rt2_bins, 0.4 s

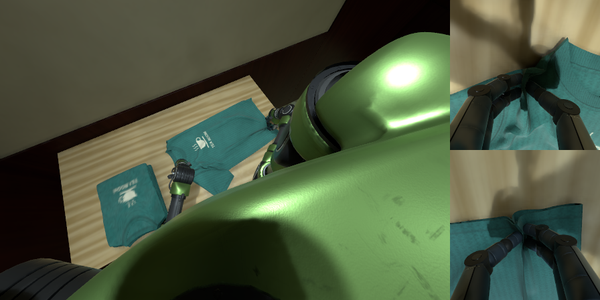R 348 -534 19, 1 0 -100, -100 1 -1, 1, tips 0 -12 146, 12 6 147, -12 5 147. L 350 48 19, 0 -1 -100, 100 0 0, 1, tips 0 8 147, 12 -10 147, -12 -10 147. Base. Camera 78 -30 865, 31 -19 -93, -52 -85 0

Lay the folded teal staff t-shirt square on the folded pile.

0 131 128 134 127 125 130 255 128 128 128 128 128 128 128 128 128 131 129 133 129 126 128 255 128 128 128 128 128 128 128 128 128 128 128 128
